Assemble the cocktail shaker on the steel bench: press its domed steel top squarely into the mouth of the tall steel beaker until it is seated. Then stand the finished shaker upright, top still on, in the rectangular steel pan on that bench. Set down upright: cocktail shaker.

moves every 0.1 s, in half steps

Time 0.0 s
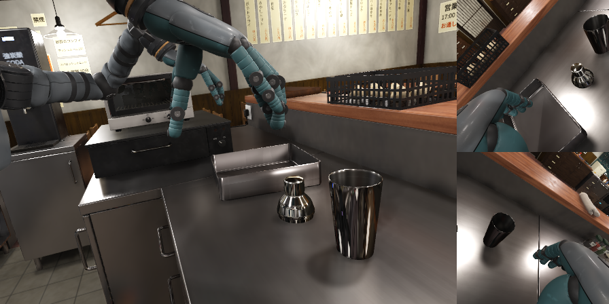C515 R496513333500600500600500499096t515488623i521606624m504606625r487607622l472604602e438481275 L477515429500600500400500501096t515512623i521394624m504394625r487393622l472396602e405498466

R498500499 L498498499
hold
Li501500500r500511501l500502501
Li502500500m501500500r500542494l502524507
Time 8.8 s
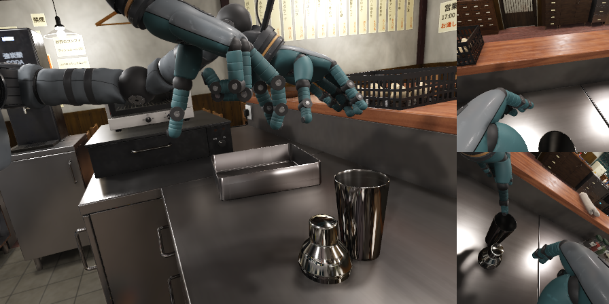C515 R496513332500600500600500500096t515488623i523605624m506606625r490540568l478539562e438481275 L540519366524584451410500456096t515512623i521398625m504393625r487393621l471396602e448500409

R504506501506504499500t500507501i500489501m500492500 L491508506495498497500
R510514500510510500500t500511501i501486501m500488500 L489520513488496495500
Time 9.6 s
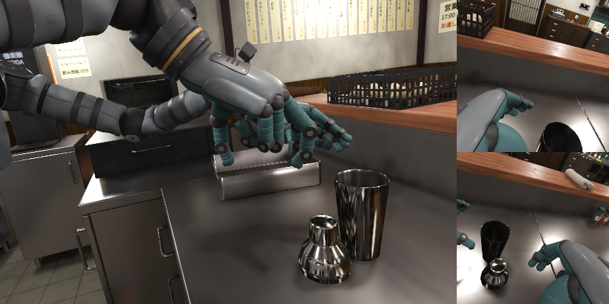C515 R507526334508596528596500472067t515506625i524586626m506589625r490540566l479539559e438490274 L536536371541559430414500450096t515512623i521398625m504393625r487393621l471396602e438523423

R530546505525524492500t500505500i500498500m500497500r501500500 L492560508473494484500
R529548507524524490500t500499500i500501500m500499500r500500501 L493554506478494485500
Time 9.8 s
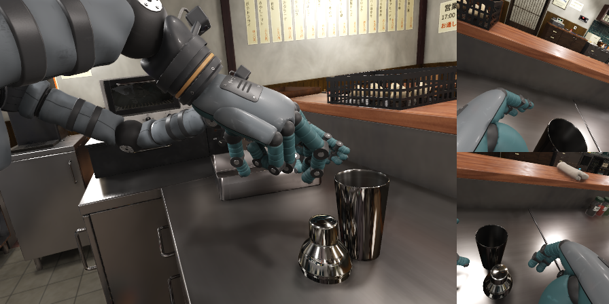C515 R511531335514592536593500464064t515508624i524586626m506588625r490540566l479539559e438495274 L536543372545550426415500448096t515512623i521398625m504393625r487393621l471396602e434530423

R529548509524524488500i500501500 L494546501481496488500
R527550510524524488500 L496534501486498491500
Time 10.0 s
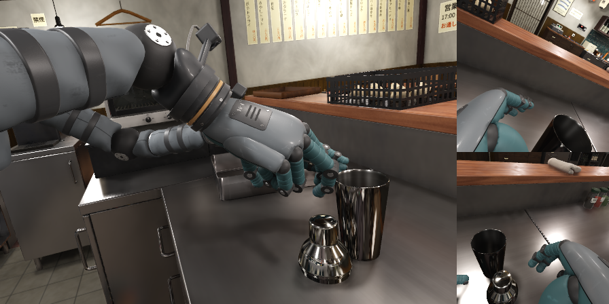C515 R515537336521588542589500455066t515507625i524587626m506588625r490540566l479539559e438499275 L536547372548543424415500447096t515512623i521398625m504393625r487393621l471396602e430534422

R525548510522524488500 L498518499493498496500
R523546511519522487500 L498506499498498499500
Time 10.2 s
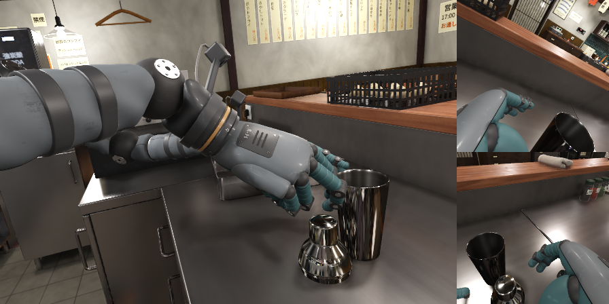C515 R518542338529583547585500448066t515507624i524587626m506588625r490540566l479539559e438504276 L536549372549541423416500446096t515512623i521398625m504393625r487393621l471396602e429536421

R519536510514518488500
R512528507510512491500
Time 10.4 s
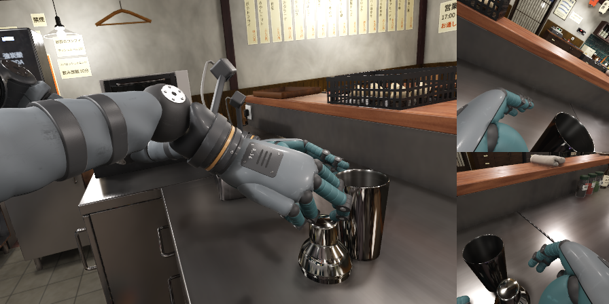C515 R520546339535580549582500443066t515507624i524587626m506588625r490540566l479539559e438508278 L536549372550541423416500446096t515512623i521398625m504393625r487393621l471396602e429536421

R505514505507508496500
R500504500
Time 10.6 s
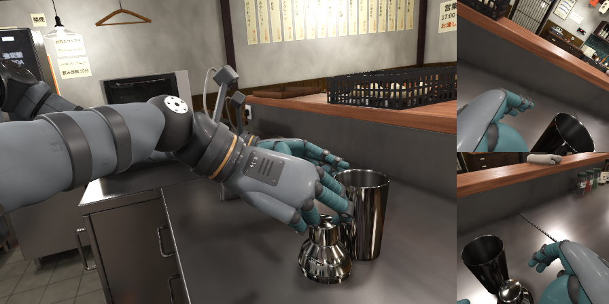C515 R521547339537578550581500441066t515507624i524587626m506588625r490540566l479539559e438509279 L536549372550541423416500446096t515512623i521398625m504393625r487393621l471396602e429536421

hold
hold
hold
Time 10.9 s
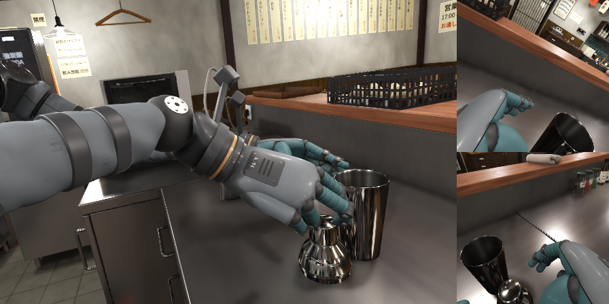C515 R521547339537578550580500441066t515507624i524587626m506588625r490540566l479539559e438510279 L536549372550541423416500446096t515512623i521398625m504393625r487393621l471396602e429536421

hold
R496498501 L496500501
hold
R496498499
R496498499
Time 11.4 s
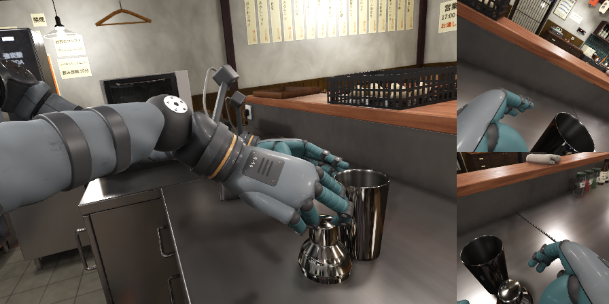C515 R521547339537578550580500441066t515507624i524587626m506588625r490540566l479539559e438509279 L536549372550541423416500446096t515512623i521398625m504393625r487393621l471396602e429537421

L498498500
hold
R501506506t500505500i500496500m500495500
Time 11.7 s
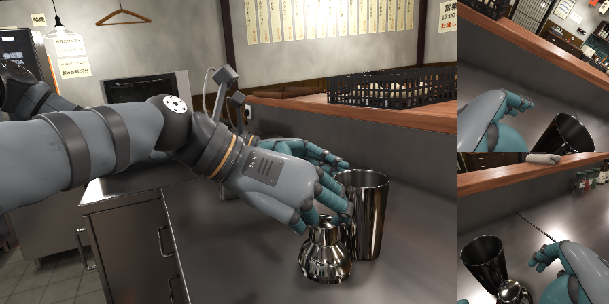C515 R521547339537578550580500441066t515507624i524587626m506588625r490540566l479539559e438509279 L536549372550541423416500446096t515512623i521398625m504393625r487393621l471396602e429536421

R512522514
R520538522i500496500m500495500
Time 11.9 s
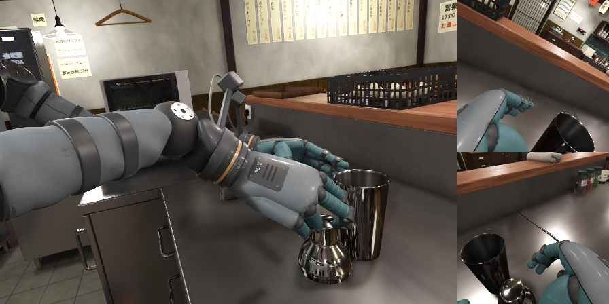C515 R523550341537578550581500441058t515510625i524584626m506583625r490540566l479539559e439510280 L536549372550541423416500446096t515512623i521398625m504393625r487393621l471396602e429536421

R521548528t500499500i500500499m500499500
R519546526t500505500i500497500m500497500r500500499
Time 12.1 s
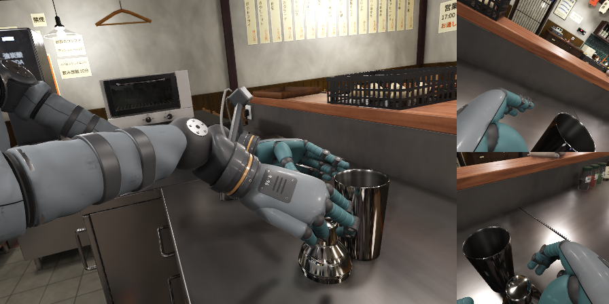C515 R525556344536578550581501441058t515510625i524583625m506583625r490540566l479539559e440513285 L536549372550541423416500446096t515512623i521398625m504393625r487393621l471396602e429536421

R515540521500500498500t500501500i500498500m500498500
R510526514t500506500i500493500m500493500
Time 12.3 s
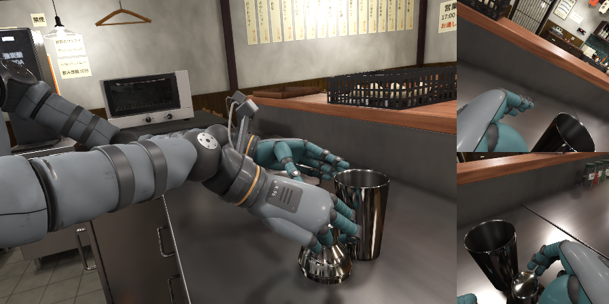C515 R527560346537578550581500441053t515513625i524581625m506581625r490540566l479539559e441515289 L536549372550541423416500446096t515512623i521398625m504393625r487393621l471396602e429536421

R501510506t500510500i500489500m500488500
Rt500511500i500488500m500488500
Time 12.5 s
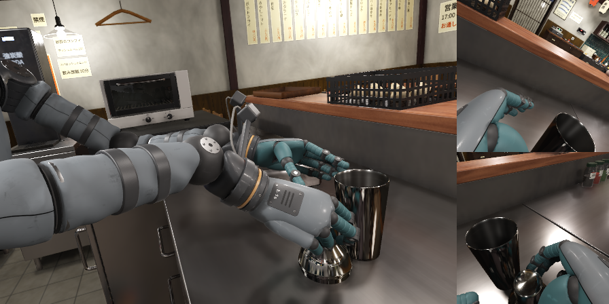C515 R528561347537578550581500441040t515519625i524574625m506573626r490540566l479539559e441516290 L536549372550541423416500446096t515512623i521398625m504393625r487393621l471396602e429536421

R496498499t500511500i500489500m500496500
Rt500504499i500499500m500498499
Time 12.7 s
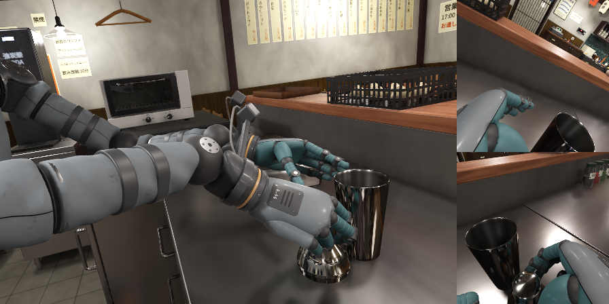C515 R528561347537578550581500441038t515519625i524572626m506572626r490540566l479539559e441516290 L536549372550541423416500446096t515512623i521398625m504393625r487393621l471396602e429536421

Rt501514496i499496498m500494497r500501498l500500498
Rt502522494i498491497m500490496r500500497l501500497
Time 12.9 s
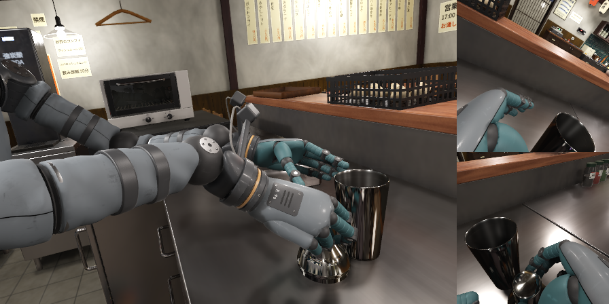C515 R528561347537578550581500441037t515520624i524573625m506572625r490540565l479539558e441516290 L536549372550541423416500446096t515512623i521398625m504393625r487393621l471396602e429536421

R495490497m500490496r500500497
R490476494t502522495i499488498m500488497r500500497l501501497
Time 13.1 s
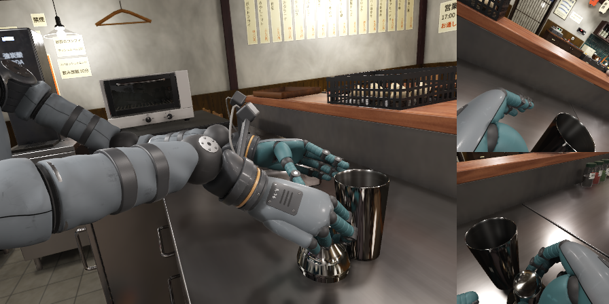C515 R527560346537578550581500441036t515521624i524573625m506572625r490540563l479539557e441515290 L536549372550541423416500446096t515512623i521398625m504393625r487393621l471396602e429536421

R486454491r500500497
R481436488500498500500r500500497l500500498
